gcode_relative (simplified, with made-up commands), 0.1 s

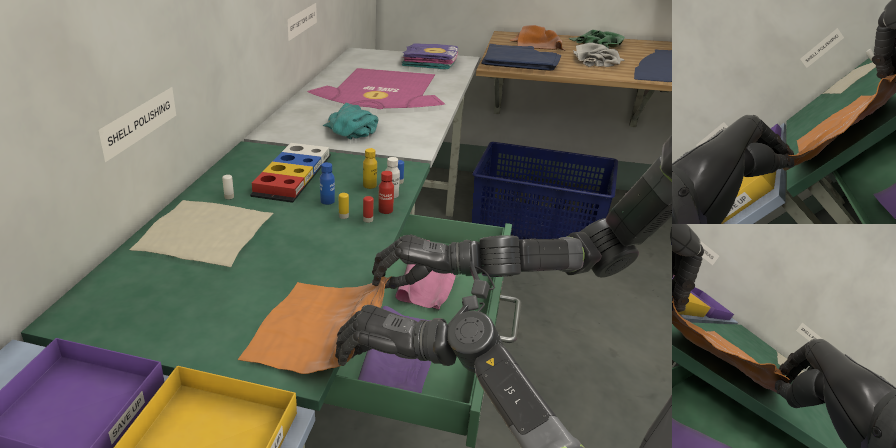R 551 -52 852, 67 7 -74, 74 7 67, 0, tips 16 43 123, 21 56 125, 4 53 125, -13 50 122, -28 52 110. L 553 149 853, 60 -7 -80, -79 8 -60, 0, tips 16 -42 126, 21 -54 127, 4 -48 126, -13 -47 122, -27 -49 110. Base. Camera 321 924 1553, 27 -82 -50, -95 -31 -1

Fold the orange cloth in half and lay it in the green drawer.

T1 G91 G1 X-0.9 Y-0.5 Z5.4 A-0.5 B1.2 C0.0 S0.0
T2 G91 G1 X-0.6 Y-0.2 Z5.8 A-0.4 B0.7 C0.0 S0.6
